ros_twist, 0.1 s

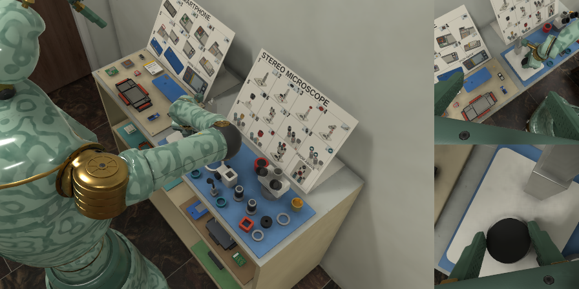R 518 -56 53, 31 14 -94, 44 -90 2, 56. L 453 175 496, 40 -46 -80, -85 -50 -14, 110. Base. Camera -123 -657 1139, 48 37 -80, 61 -79 0

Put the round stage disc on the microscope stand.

right_twist: {linear: {x: 0.000, y: 0.000, z: 0.000}, angular: {x: 0.00, y: 0.00, z: 0.00}}
right_gripper: {position: 0.046}
left_twist: {linear: {x: 0.000, y: 0.000, z: 0.000}, angular: {x: 0.00, y: 0.00, z: 0.00}}
left_gripper: {position: 0.110}
cmd_vel: {linear: {x: 0.000, y: 0.000}, angular: {z: 0.00}}
